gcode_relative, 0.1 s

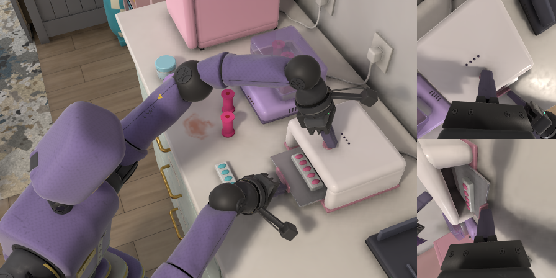R 429 255 27, 33 73 -60, -22 -56 -80, 0. L 499 352 104, 41 2 -91, 6 -100 0, 0. Camera 570 -296 859, -30 57 -76, 91 41 -5

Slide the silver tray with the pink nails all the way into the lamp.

T1 G91 G1 X7.5 Y7.3 Z0.7 A2.2 B-1.1 C-0.1 S0.0
T2 G91 G1 X0.0 Y0.0 Z0.0 A0.0 B0.0 C0.0 S0.1
